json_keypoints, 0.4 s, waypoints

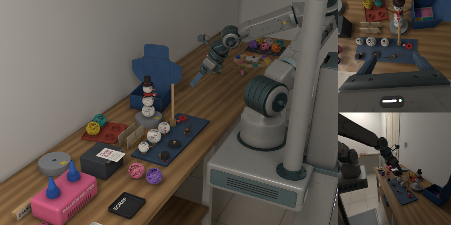R 392 -207 256, 56 7 -83, 12 -99 -1, 95. Base. Camera -260 1284 952, 41 -79 -46, -89 -46 -1
{"arm": {"points": [325.3, -216.0, 355.1, 385.4, -150.4, 256.2, 398.9, -264.6, 255.4]}, "base": [0.0, 0.0, 0.000]}

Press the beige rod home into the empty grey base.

{"arm": {"points": [471.3, -209.8, 345.6, 517.7, -190.2, 232.7, 503.8, -248.3, 232.7]}, "base": [0.1, 0.0, 0.000]}
